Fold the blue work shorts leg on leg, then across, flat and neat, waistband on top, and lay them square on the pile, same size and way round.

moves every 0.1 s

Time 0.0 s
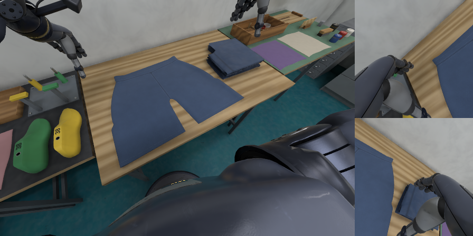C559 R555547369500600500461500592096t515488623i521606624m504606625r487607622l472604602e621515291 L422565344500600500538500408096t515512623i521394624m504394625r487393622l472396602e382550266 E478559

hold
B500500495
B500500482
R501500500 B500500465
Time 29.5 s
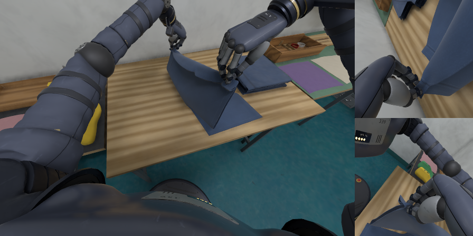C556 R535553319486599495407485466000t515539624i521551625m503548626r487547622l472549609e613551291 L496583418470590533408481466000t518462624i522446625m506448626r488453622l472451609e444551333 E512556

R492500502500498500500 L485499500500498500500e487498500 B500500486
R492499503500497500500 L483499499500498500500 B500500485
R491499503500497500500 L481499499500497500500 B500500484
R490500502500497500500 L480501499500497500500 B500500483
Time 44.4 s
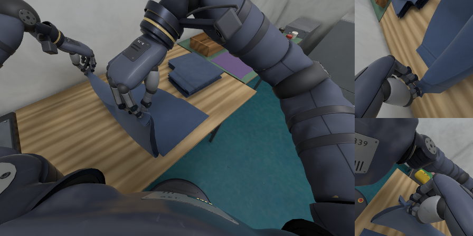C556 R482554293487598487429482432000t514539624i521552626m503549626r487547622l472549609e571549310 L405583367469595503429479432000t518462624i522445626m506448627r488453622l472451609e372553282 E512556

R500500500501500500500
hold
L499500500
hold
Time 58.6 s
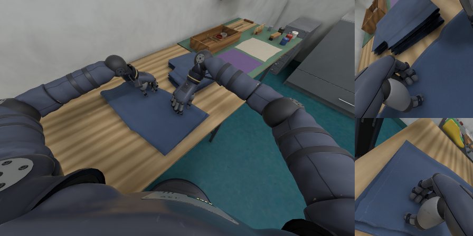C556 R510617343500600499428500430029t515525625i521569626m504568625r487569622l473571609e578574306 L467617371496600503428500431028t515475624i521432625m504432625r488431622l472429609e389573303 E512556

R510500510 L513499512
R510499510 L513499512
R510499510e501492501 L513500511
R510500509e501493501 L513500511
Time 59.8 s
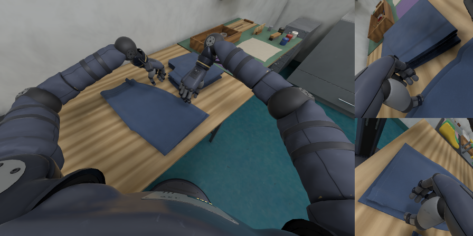C556 R518605351500600500428500430029t515525625i521569626m504568625r487569622l473571609e578566308 L476605380496600504428500431028t515475624i521432625m504432625r488431622l472429609e399572313 E512556

hold
hold
hold
hold
R498500501500503500500t500497500i500503500m500503500r500503500l500503500 L492500499
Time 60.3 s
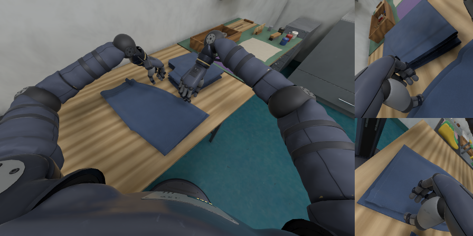C556 R518604351500600500428500430029t515525625i521569626m504568625r487569622l473571609e577565308 L476604379496600504428500431028t515475624i521432625m504432625r488431622l472429609e398572313 E512556

R497500502500507500500t500489500i500512500m500512500r500512500l500511500 L483501498500500499500
R495500502500509500500t500488500i500512500m500512500r500512500l500510500 L476501498
R494500502501509500500 L474501497501500499500
R495500503501510500500l500504500 L471501497
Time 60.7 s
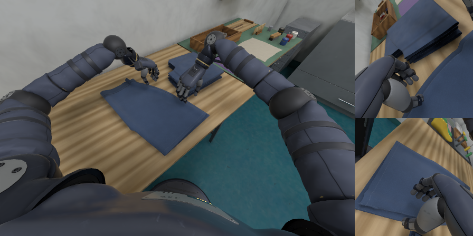C556 R516604352500600500420500439052t515514625i521581626m504580626r487581622l472581609e579566308 L467604378497600504428501431028t515475624i521432625m504432625r488431622l472429609e392571308 E512556

R495500503500511500500 L468501497500500499500
R494501503500512500500e505500498 L465502496e478491479
R493501503500512500500e506500498 L464503496500500499500e480489479
R492500503500513500500e506502497 L463503498500500499500
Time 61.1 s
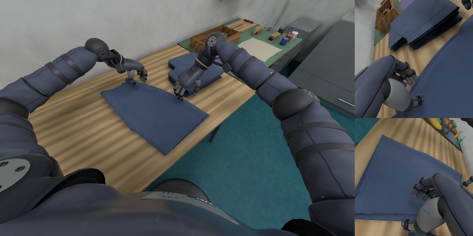C556 R513605353500600500411500454054t515512625i521581626m504581626r487581622l472584609e581566307 L452605377499600505428502431028t515475624i521432625m504432625r488431622l472429609e383567299 E512556

R492500504500514500500e506502497 L462504500500500499500
R492500505500515501500 L463505502
R492500505500515501500 L464507503
R492501504500515500500 L466507504
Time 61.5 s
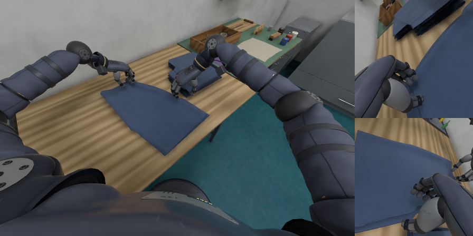C556 R509605355500600500403500476054t515512625i521581626m504581626r487581622l472584609e583567306 L435608377500600505428503431028t515475624i521432625m504432625r488431622l472429609e378565291 E512556

R492501504500516500500 L468507504
R491501504501516500500 L473508505
R491500505501516500500 L478510506
R491500505500516500500 L485512507
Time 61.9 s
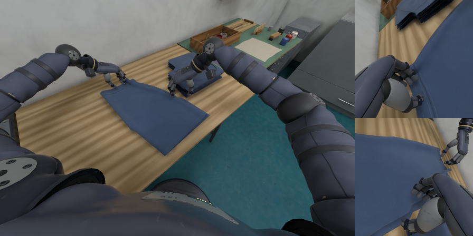C556 R505605357500600500400500500054t515512625i521581626m504581626r487581622l472584609e585568305 L423611379500600505428503431028t515475624i521432625m504432625r488431622l472429609e376564288 E512556

R491500504500516500500 L492514507
R491500504500516500500e503495500 L500510507
R492500504501516500500 L506504507
R492500504501516500500 L509500508
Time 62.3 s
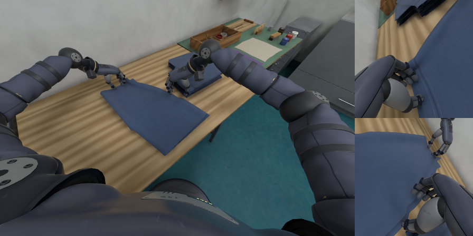C556 R502605359500600500403500524054t515512625i521581626m504581626r487581622l472584609e586566305 L422615383500600504428503431028t515475624i521432625m504432625r488431622l472429609e378566291 E512556

R492501504500515500500 L510500508
R492501505500515501500 L509500508
R492500504500514500500 L509500509
R492500503500513500500 L509500509
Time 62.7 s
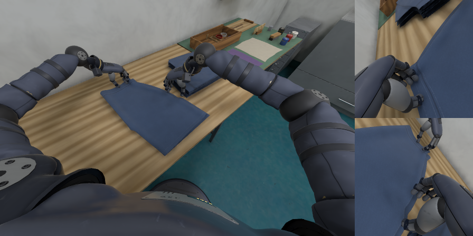C556 R498605361500600500411500546054t515512625i521581626m504581626r487581622l472584609e585565306 L426615386500600504428503431028t515475624i521432625m504432625r488431622l472429609e381569295 E512556

R493500503500513500500 L510500508
R494501504500512500500 L509500508m500499500
R494500503501511500500 L509500508
R494500503501511500500 L507501507
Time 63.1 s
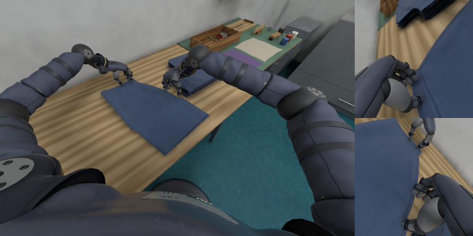C556 R495606362500600500421500561054t515512625i521581626m504581626r487581622l472584609e583564307 L430616390500600504428503431029t515475624i521432625m504432625r488431622l472429609e384570299 E512556

R494500502500510500500 L507501506
R495500502500508500500 L505501505
R497500502500507500500 L504501503
R498500501500504500500
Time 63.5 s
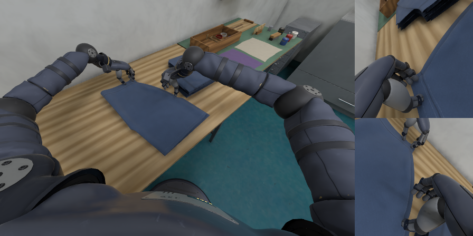C556 R493606363500600500430500572054t515512625i521581626m504581626r487581622l472584609e580564308 L432616392500600504428503431029t515475624i521432625m504431625r488431622l472429609e386571301 E512556

Re499496501
hold
L500500500
hold
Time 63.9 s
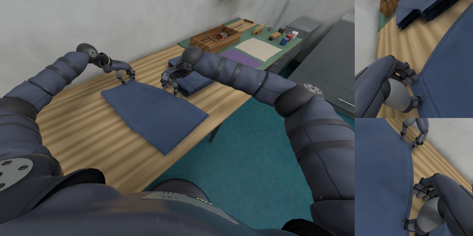C556 R492606364500600500431500572054t515512625i521581626m504581626r487581622l472584609e580563308 L432616392500600505428503431029t515475624i521432625m504431625r488431622l472429609e386571301 E512556

L500502500
L500504500
L501505500
L501505500
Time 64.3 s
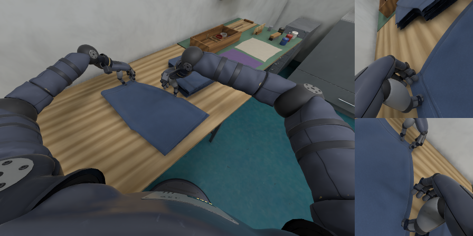C556 R492606364500600500431500572054t515512625i521581626m504581626r487581622l472584609e580563308 L432617393500600505428503431029t515475624i521432625m504431625r488431622l472429609e386572301 E512556

L500505500
L500506500
hold
L500506500
L500507500
Lt501499500
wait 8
Li501499501m500500501
hold
hold
Lt501498501i500499500
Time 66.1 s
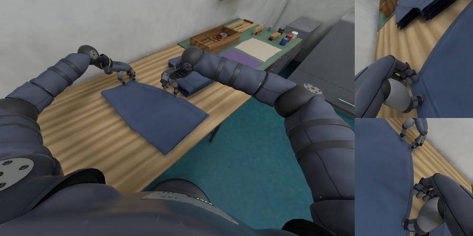C556 R492605364500600501430500572054t515512625i521581626m504581626r487581622l472584609e580563308 L432618393500600505428503431029t515475624i522432626m504432626r488431622l472429609e386572302 E512556

L500501501t501502501i500495500m500496500r500496500l500496500
Lt501512500i500485499m500486499r500488500l500487500
L500501500t501516500i500483499m500483499r500488500
L500496499t501516500i500491500m500491500
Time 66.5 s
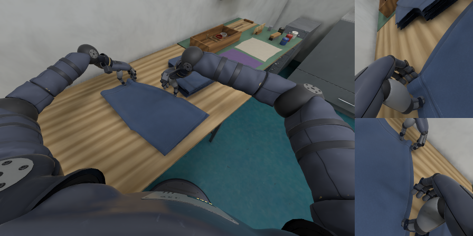C556 R492606363500600500430500572054t515512625i521581626m504581626r487581622l472584609e580563308 L432617393500600504428503431053t516485625i522417625m504417625r488420622l472417610e386572301 E512556

L499490498t500512499i499499500m500499500
L501488495500503500500t500508499i499503500
L503488492500507500500t499500500i500502500
L505487489500508500500t499495500
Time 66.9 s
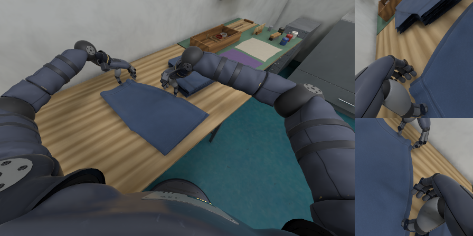C556 R492605363500600500430500572054t515512625i521581626m504581626r487581622l472584609e580563308 L433613391500600504425503434061t516494624i521418625m504418625r488418622l472417609e386570301 E512556

L505486487500509500500
L505489485499510500500t500496500
L505493484499511500500
L505496483500512500500
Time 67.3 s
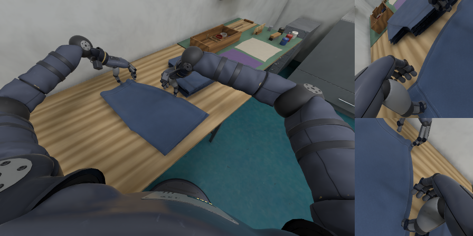C556 R492605363500600500430500572054t515512625i521581626m504581626r487581622l472584609e580563308 L435608384500600504416502446055t515488624i521419625m504418625r488418622l472417609e384569299 E512556

L505498481500513500500
L506498479499513500500
L506498478499514500500
L506499477499515500500
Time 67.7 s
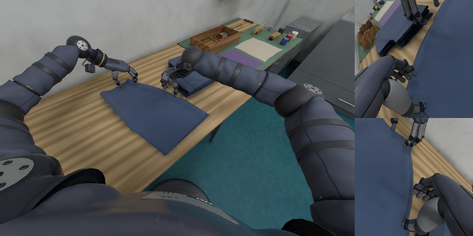C556 R492606363500600500430500572054t515512625i521581626m504581626r487581622l472584609e580563308 L438607375501600504406502465055t515488624i521419625m504418625r488418622l472417609e382568297 E512556

L507499477499515500500
L507498477499515500500
L507498475499516500500
L507499475500516501500
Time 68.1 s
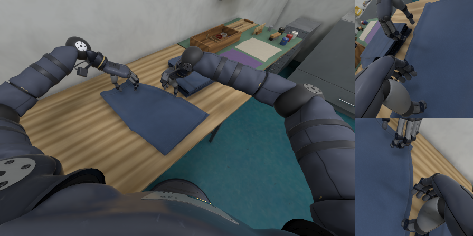C556 R492606363500600500430500572054t515512625i521581626m504581626r487581622l472584609e580563308 L441607365501600503401502488055t515488624i521419625m504418625r488418622l472417609e381568295 E512556

L507499475500516501500
L507498475499516500500
L507498475499516500500
L507498475499516500500e498497498
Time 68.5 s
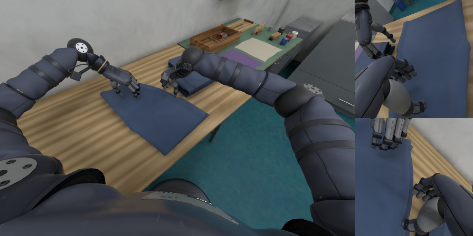C556 R492606363500600500430500572054t515512625i521581626m504581626r487581622l472584609e580563308 L444606354501600502401501512055t515488624i521419625m504418625r488418622l472417609e380568293 E512556

L507498475499516500500e499496500
L507498476499516500500
L507498477499515500500
L506499478499515501500
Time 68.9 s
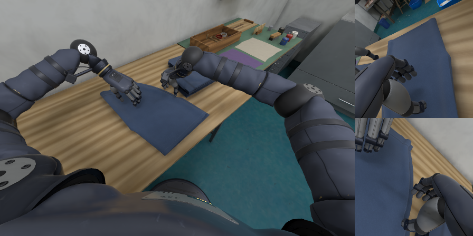C556 R492605363500600500430500572054t515512625i521581626m504581626r487581622l472584609e580563308 L447605343501600501407501536055t515488624i521419625m504419625r488418622l472417609e379567293 E512556

L506499478499514500500
L506498479499513500500
L506499480500513500500
L506500482500512500500
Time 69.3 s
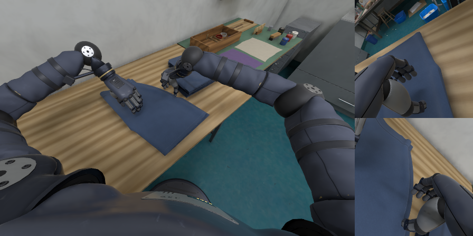C556 R492605363500600500430500572054t515512625i521581626m504581626r487581622l472584609e580563308 L450605334501600501416501555055t515488624i521419625m504419625r488418622l472417609e379567293 E512556

L505501484499511501500
L504504487499510500500
L504506489500510500500
L504506490500509500500
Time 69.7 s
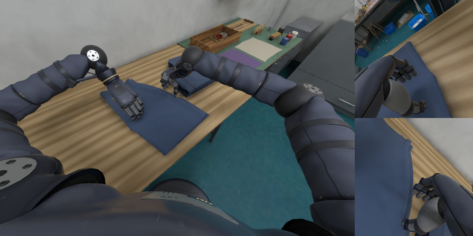C556 R492605363500600500430500572054t515512625i521581626m504581626r487581622l472584609e580563308 L452606328501600500426500567055t515488624i521419625m504419625r488418622l472417609e380568294 E512556

L504505492499507500500
L502503495
L500501499500501500500
L500500500
